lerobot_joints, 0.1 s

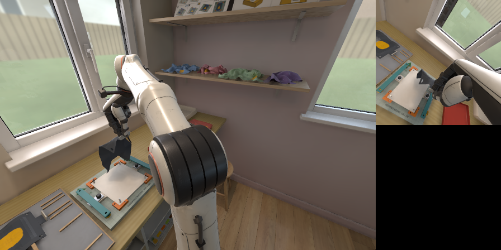R joints 14 6 78 -9 85 -58, 610 -65 1107, -13 -4 -99, 94 30 -13, 0, tips 21 56 176, 33 74 178, 9 76 177, -14 61 80, -31 59 72. Torso joints 359. Base. Camera 8 95 1452, 64 -59 -49, -68 -73 0
{"j1.pos": 14.0, "j2.pos": 5.6, "j3.pos": 77.7, "j4.pos": -8.9, "j5.pos": 85.3, "j6.pos": -58.3, "grip.pos": 0, "thumb_x.pos": 21.0, "thumb_y.pos": 55.5, "thumb_z.pos": 176.1, "index_x.pos": 32.9, "index_y.pos": 74.2, "index_z.pos": 178.5, "middle_x.pos": 8.9, "middle_y.pos": 75.7, "middle_z.pos": 176.8, "ring_x.pos": -14.1, "ring_y.pos": 61.0, "ring_z.pos": 79.7, "little_x.pos": -31.3, "little_y.pos": 59.1, "little_z.pos": 71.9, "t1.pos": 359.2, "forward.pos": 0.0, "left.pos": 0.0, "turn_left.pos": 0.0}

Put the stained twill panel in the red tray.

{"j1.pos": 22.2, "j2.pos": 6.2, "j3.pos": 78.6, "j4.pos": 2.1, "j5.pos": 80.5, "j6.pos": -67.9, "grip.pos": 0, "thumb_x.pos": 23.6, "thumb_y.pos": 76.6, "thumb_z.pos": 168.3, "index_x.pos": 30.1, "index_y.pos": 61.7, "index_z.pos": 173.5, "middle_x.pos": 7.9, "middle_y.pos": 68.0, "middle_z.pos": 172.7, "ring_x.pos": -14.5, "ring_y.pos": 60.6, "ring_z.pos": 79.9, "little_x.pos": -30.8, "little_y.pos": 59.1, "little_z.pos": 71.8, "t1.pos": 359.2, "forward.pos": -0.1, "left.pos": 0.1, "turn_left.pos": 0.0}
